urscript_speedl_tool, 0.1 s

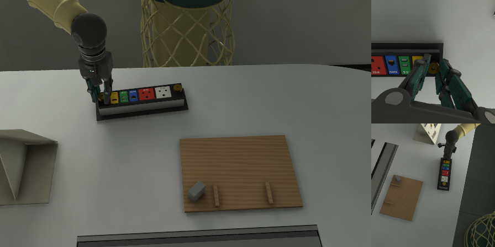R -225 897 797, 0 100 -1, -99 0 11, 22. Base. Camera 969, 2 79 61, 100 -2 0

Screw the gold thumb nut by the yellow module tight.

speedl(in_tool([0.000, 0.000, 0.000, 0.00, 0.00, 0.79]), a=5)
rq_move(227)
set_base([0.000, 0.000, 0.00])
